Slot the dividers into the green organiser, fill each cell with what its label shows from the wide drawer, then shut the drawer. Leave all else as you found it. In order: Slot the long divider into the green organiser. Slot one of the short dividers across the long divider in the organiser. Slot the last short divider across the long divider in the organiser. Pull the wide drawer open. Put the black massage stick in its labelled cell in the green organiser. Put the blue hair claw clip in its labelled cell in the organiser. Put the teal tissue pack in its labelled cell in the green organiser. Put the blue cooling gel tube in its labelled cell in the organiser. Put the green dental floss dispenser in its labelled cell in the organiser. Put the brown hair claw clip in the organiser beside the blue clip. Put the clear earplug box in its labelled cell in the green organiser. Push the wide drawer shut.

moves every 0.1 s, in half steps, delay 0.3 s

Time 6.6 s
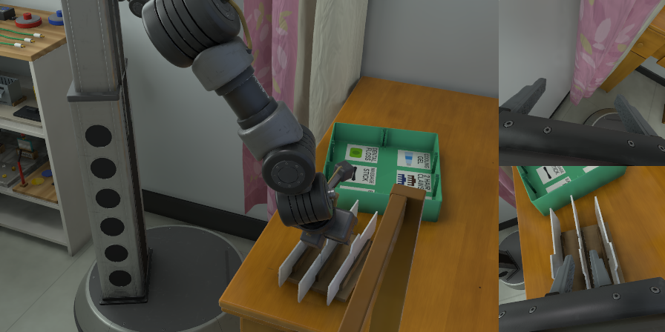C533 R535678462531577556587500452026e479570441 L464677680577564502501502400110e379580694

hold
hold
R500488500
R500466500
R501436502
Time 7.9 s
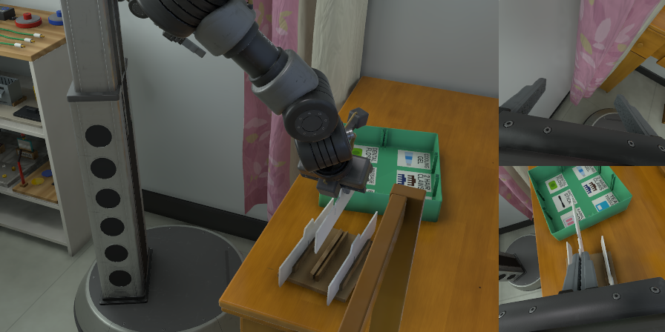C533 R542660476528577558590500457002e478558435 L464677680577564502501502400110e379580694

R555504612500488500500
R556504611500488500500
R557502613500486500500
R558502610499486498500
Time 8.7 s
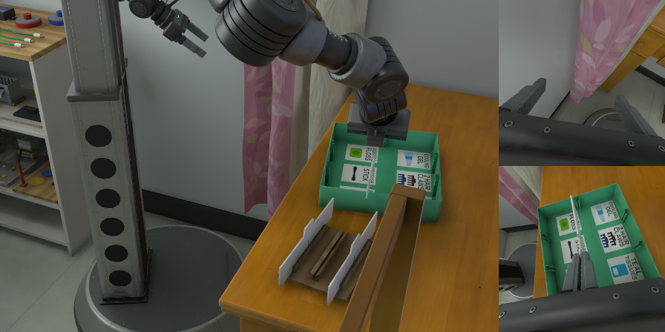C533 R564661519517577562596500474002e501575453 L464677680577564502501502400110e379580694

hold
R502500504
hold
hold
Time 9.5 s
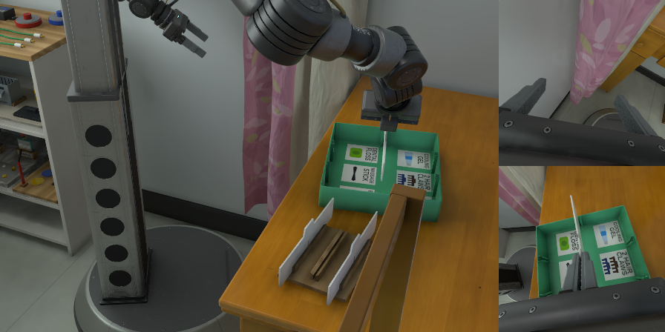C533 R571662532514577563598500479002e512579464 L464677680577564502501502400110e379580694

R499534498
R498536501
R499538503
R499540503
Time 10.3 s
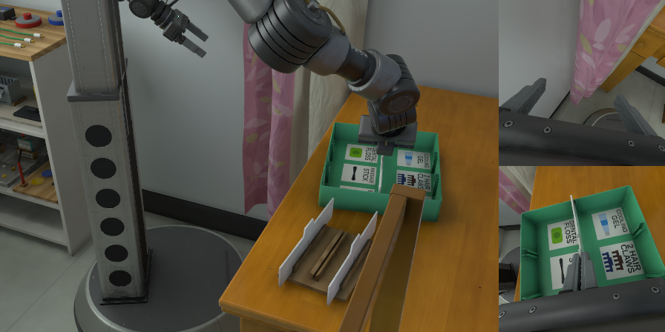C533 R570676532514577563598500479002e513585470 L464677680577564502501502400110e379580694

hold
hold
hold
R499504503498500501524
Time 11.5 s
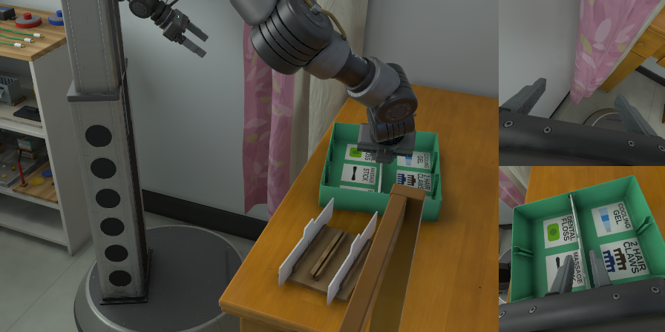C533 R570680532514577562598500479026e514587473 L464677680577564502501502400110e379580694

R475444456500504500500
R460452434500506500500
R445468419500508500500
R437486411503510501500
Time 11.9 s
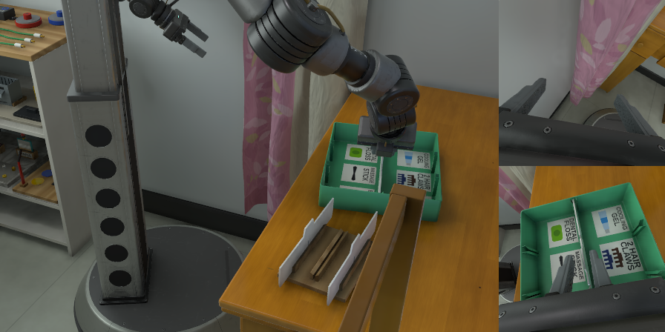C533 R569674529514577562598500478026e513585469 L464677680577564502501502400110e379580694

R435492410503510501500
R437494409500510500500
R437492409500510500500
R436492407500512500500
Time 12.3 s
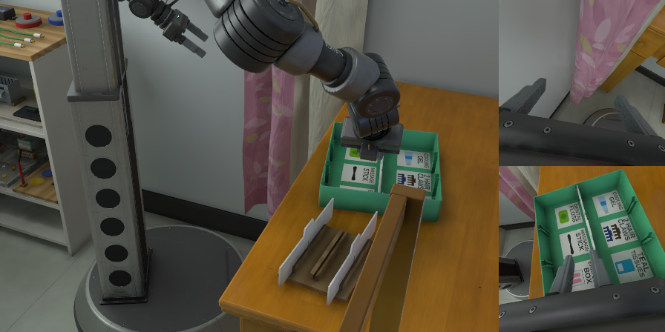C533 R559669514518577562596500472026e501578454 L464677680577564502501502400110e379580694

R434492408502512499500
R435492410500510500500
R435492410500510500500
R437492409500510500500
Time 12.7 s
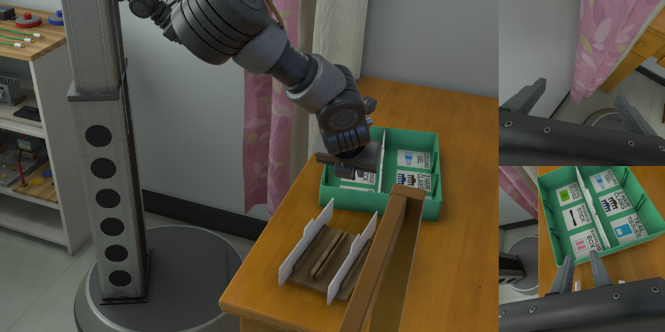C533 R546667495522577560594500465026e488570443 L464677680577564502501502400110e379580694

R437494409500510500500
R437494411500510500500
R438494413500510500500
R447494424500510500500
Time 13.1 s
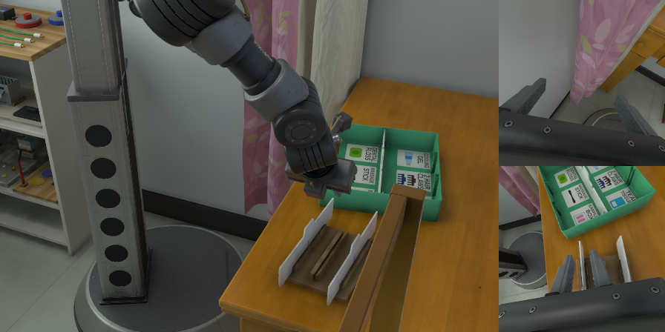C533 R533665478526577558591500459026e477561436 L464677680577564502501502400110e379580694

R459494441500508500500
R475496465
hold
R498500496
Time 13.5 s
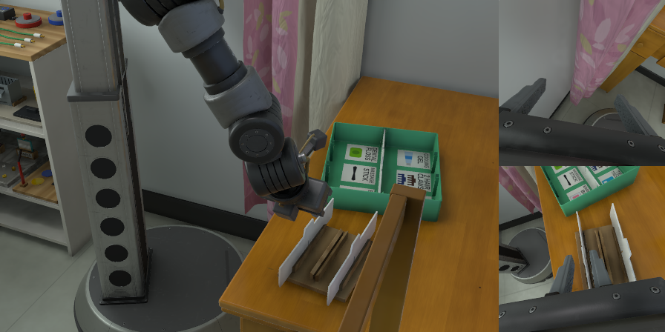C533 R522664461530577556588500453026e471553433 L464677680577564502501502400110e379580694

hold
hold
R509516516
R517530530
R524544542502502499500
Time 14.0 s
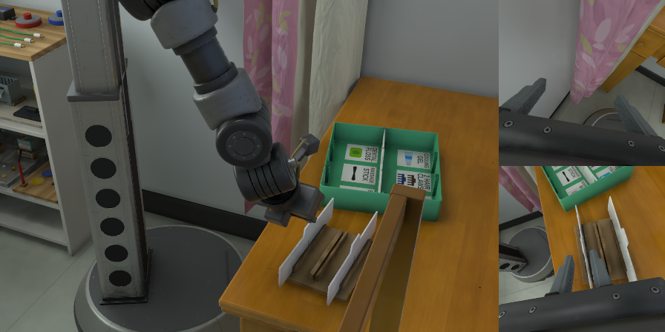C533 R520664458531577556588500452026e470552432 L464677680577564502501502400110e379580694

R524550542
R518550534
R512542523
R506526510
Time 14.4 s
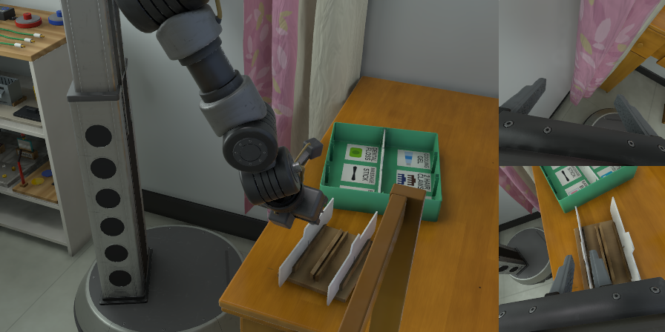C533 R523669463531577556588500452026e471557434 L464677680577564502501502400110e379580694

hold
hold
hold
R498500501500500500474
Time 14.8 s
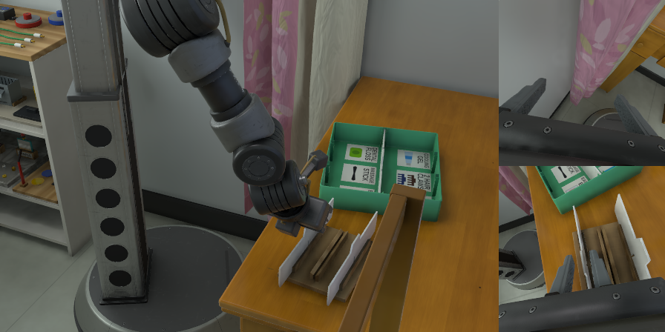C533 R526677468531576557587500451026e473566437 L464677680577564502501502400110e379580694

hold
R500500500
hold
hold
hold
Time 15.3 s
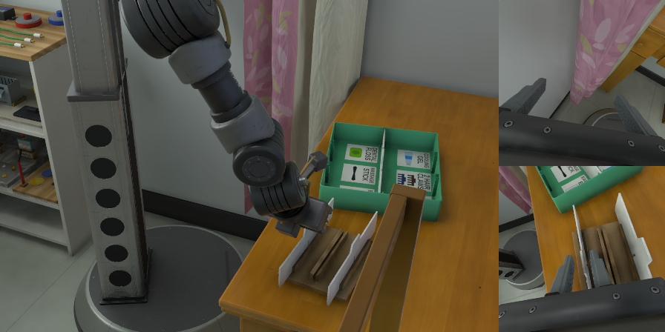C533 R525677468531576556587500451021e473566438 L464677680577564502501502400110e379580694

R500488500
R500468500
R500442500
R501418502
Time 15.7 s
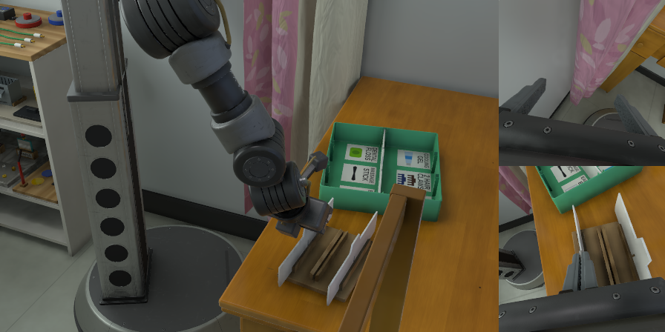C533 R526677468531576556587500451002e473566438 L464677680577564502501502400110e379580694

R512416514500508500500
R529434534500522500500
R542464550500534500500
R551486555502540499500
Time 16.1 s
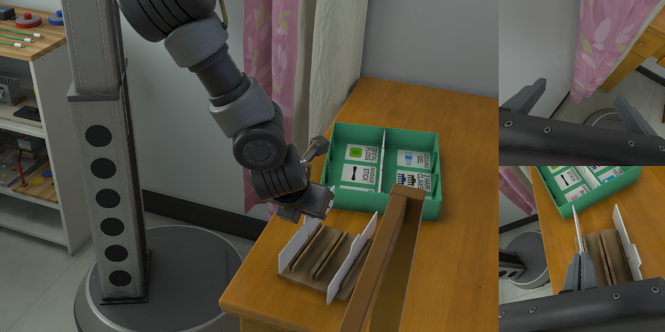C533 R526668468532577556587500451002e471557434 L464677680577564502501502400110e379580694

R551498557502542499500
R551504557500540500500
R551502555500540500500
R551502555500540500500
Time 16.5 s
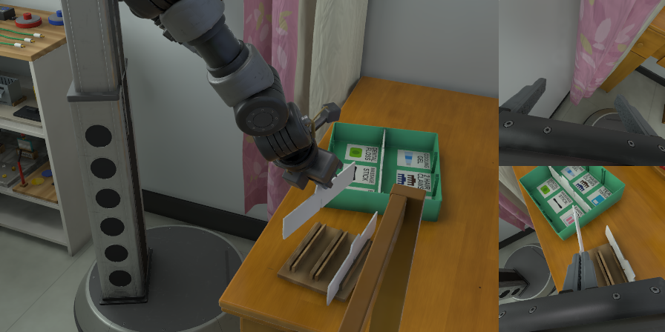C533 R533658476542577549576500435002e471551432 L464677680577564502501502400110e379580694

R549502556500540500500
R549502556500540500500
R548502554500540500500
R546504555500540500500
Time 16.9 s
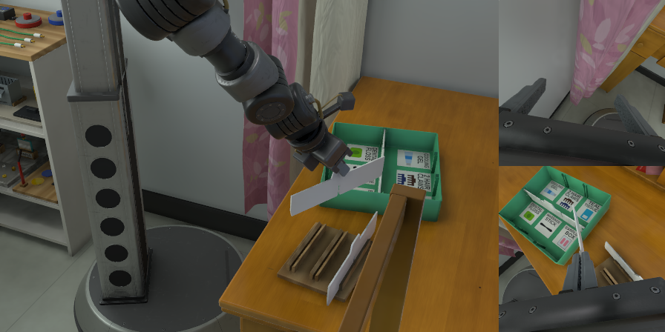C533 R543659487553577536555500417002e472560435 L464677680577564502501502400110e379580694

R546502555500538500500
R546502555500540500500
R545502553498540501500
R546502555500540500500
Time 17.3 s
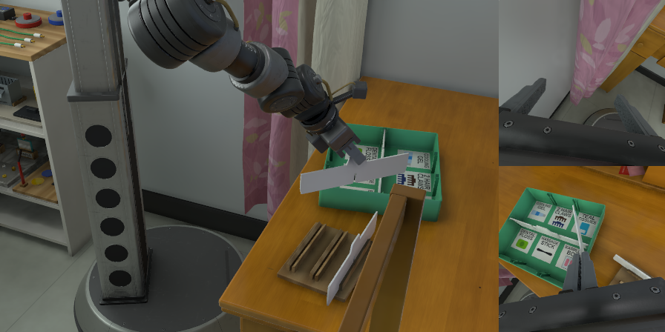C533 R552660498561577520531501405002e475572441 L464677680577564502501502400110e379580694

R545502553500540500500
R545502551500538500500
R538502545498534501500
R529502534497526499500
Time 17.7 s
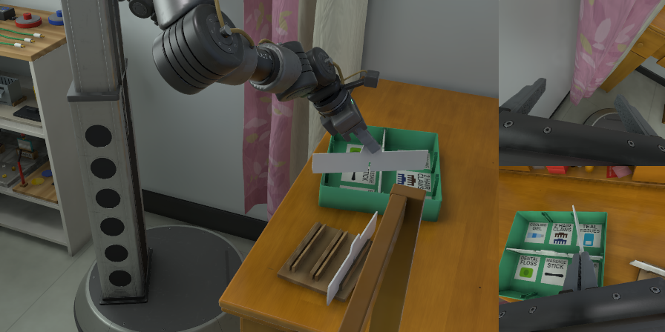C533 R561660508564577503505501400002e481587452 L464677680577564502501502400110e379580694

R516502524499516498500
hold
R501498502500502500500
hold
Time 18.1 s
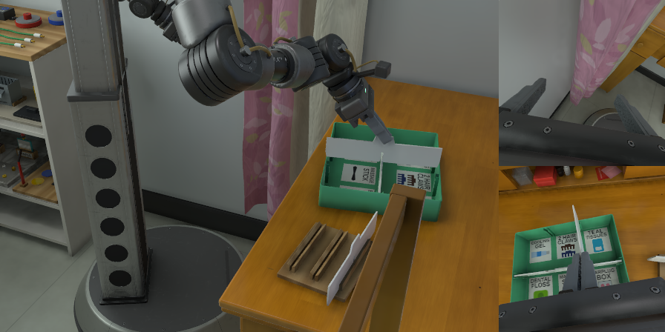C533 R569661517563577488482500402002e487598465 L464677680577564502501502400110e379580694

R500500500
R500504500
R503516501
R503528501
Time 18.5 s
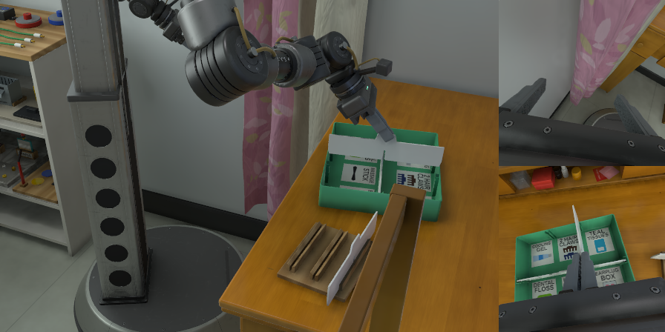C533 R570661518563577486478500402002e489599467 L464677680577564502501502400110e379580694

R503534501
R500534500
R498534501
R498536501
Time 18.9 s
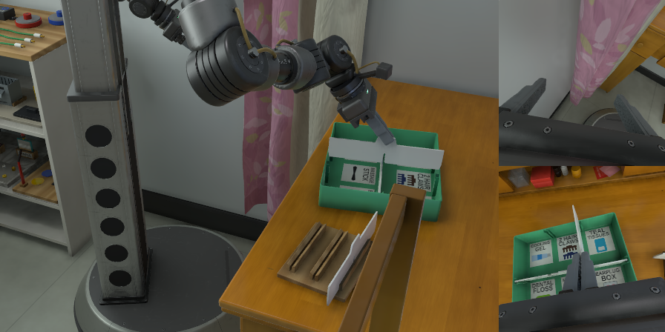C533 R570664519563577486478500402002e489599468 L464677680577564502501502400110e379580694

R500538500
R500542500
R500540500
R500536500
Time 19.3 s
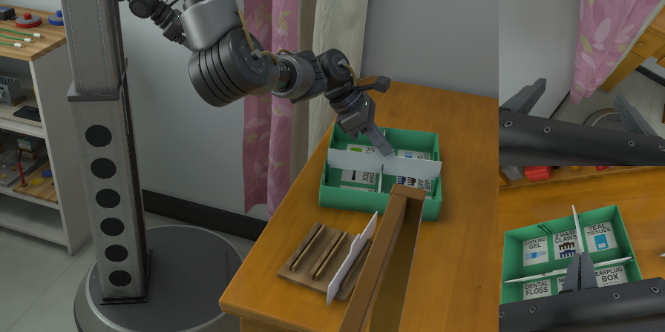C533 R570670519563577486478500402002e490601470 L464677680577564502501502400110e379580694

R500524500
hold
hold
hold
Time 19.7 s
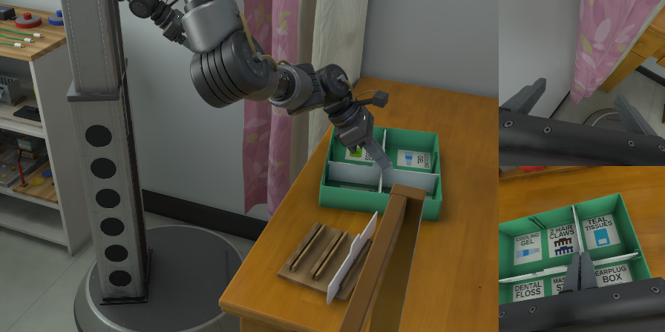C533 R570678519563577486478500402002e490603473 L464677680577564502501502400110e379580694

R500506500500500500524
hold
hold
hold
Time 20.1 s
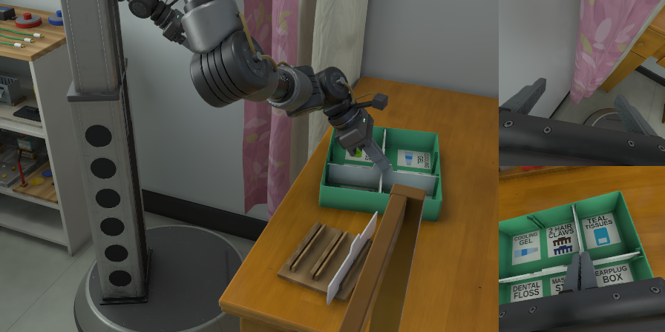C533 R570679519563576486478500402002e490603474 L464677680577564502501502400110e379580694

R500504506
hold
R499500507
R494482507
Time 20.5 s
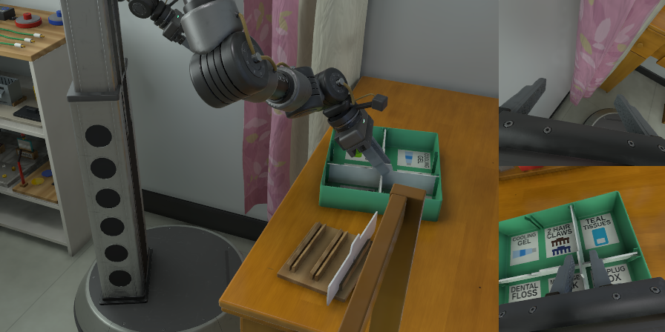C533 R570679518563576486478500402025e490603473 L464677680577564502501502400110e380580694

R490462502502496499500e489490479
R482446477500486500500
R473448455500476500500
R471462434500466500500
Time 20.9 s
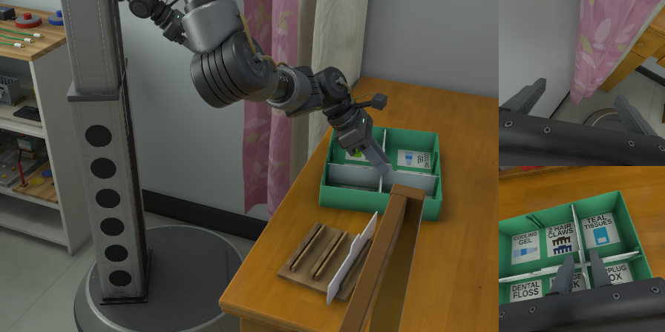C533 R569678519563576486478500402026e490603473 L464677680577564502501502400110e379580694

R470482426500462500500
R472494421501458502500
R472496421501458502500
R470494422500458500500
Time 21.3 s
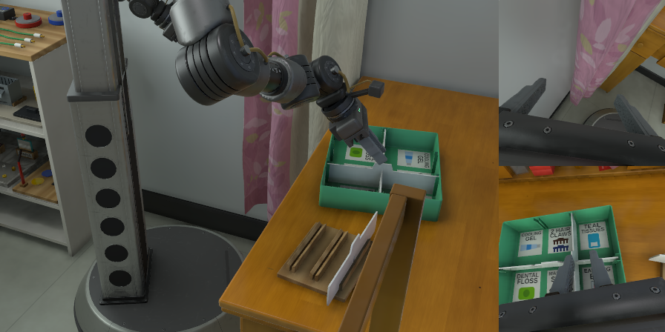C533 R565669512565576495492500400026e485595460 L464677680577564502501502400110e379580694

R470494422500460500500
R470494422500460500500
R469496420501458502500
R468496422502458499500
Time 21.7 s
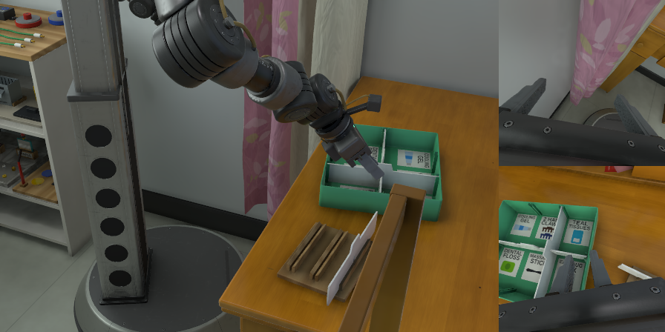C533 R559668496563576513520500402026e480579446 L464677680577564502501502400110e379580694

R470496422502458499500
R470496422500458500500
R469494420500458500500
R467494420500460500500
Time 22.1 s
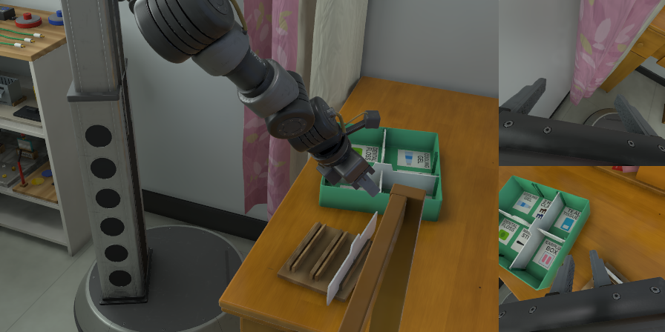C533 R554666481557576530546500411026e477567439 L464677680577564502501502400110e379580694

R468494422500460500500
R468496422501460502500
R470496426501462502500
R476496441500470500500
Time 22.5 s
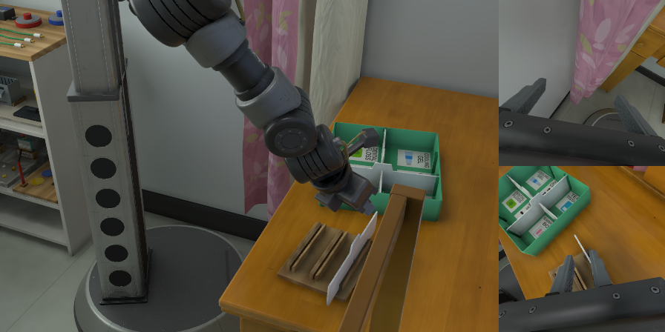C533 R547666465547576544569500427026e476561436 L464677680577564502501502400110e379580694

R482496457500478500500
R489498479500488500500
hold
hold
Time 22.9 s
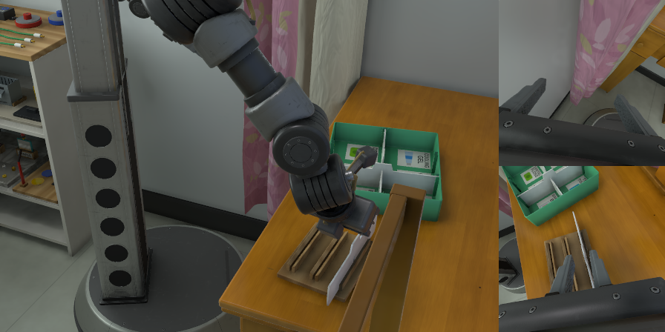C533 R542665451534576555585500447026e480560437 L464677680577564502501502400110e379580694

hold
R509514516
R517530530
R521544541499500503500
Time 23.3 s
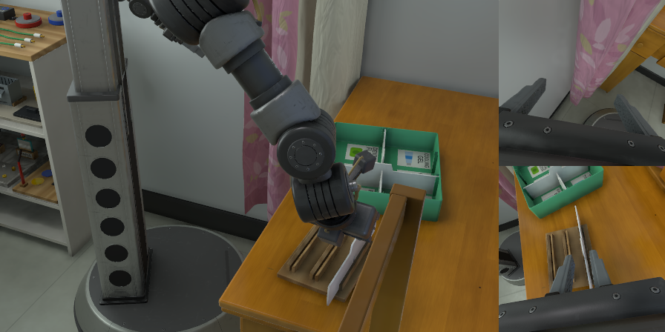C533 R540664448531576557587500452026e482561437 L464677680577564502501502400110e379580694

R520548539
R517546532
R511540521
R506524508
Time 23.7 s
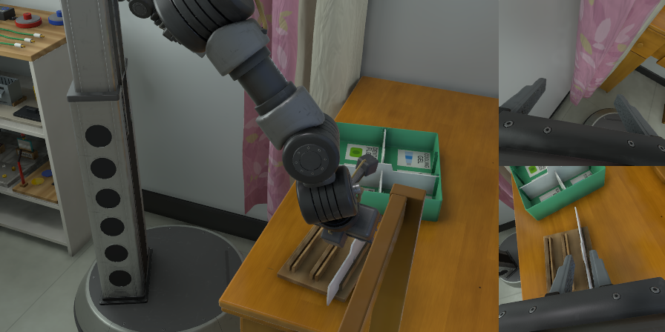C533 R543669452531576556587500452026e484565440 L464677680577564502501502400110e379580694

R502510504
hold
hold
R500500500500500500474
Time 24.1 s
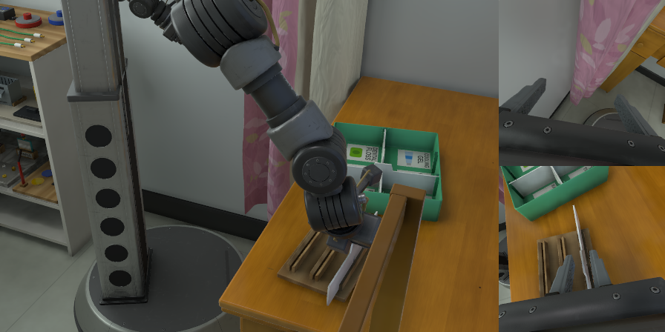C533 R545677457531577556587501452026e488572444 L464677680577564502501502400110e379580694

hold
hold
hold
hold
hold
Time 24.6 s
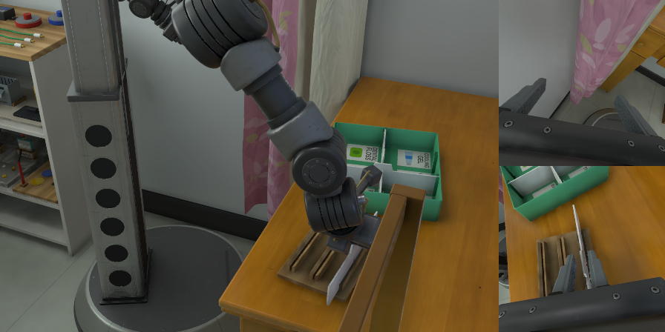C533 R545677457531577556587501451013e488572444 L464677680577564502501502400110e379580694

R500488500
R500470500
R500442500
R500416504
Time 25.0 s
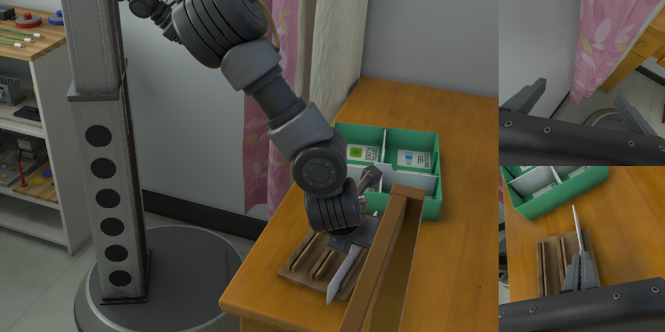C533 R545677457531577556587501451002e488572444 L464677680577564502501502400110e379580694

R507414521500508500500
R519434553500522500500
R528466579502532499500
R535486591501538497500
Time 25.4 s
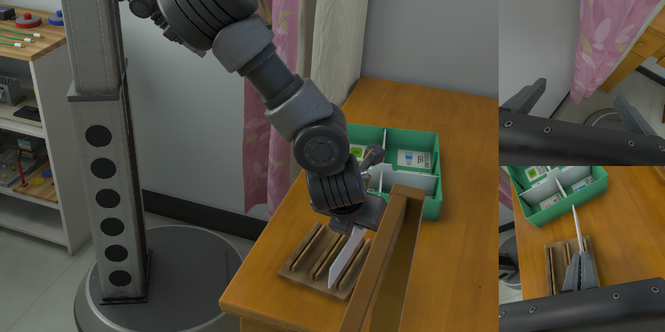C533 R545665457531577556587500451002e484563439 L464677680577564502501502400110e379580694

R536498593502540499500
R536502593500540500500
R534504592500540500500
R533502590499540498500
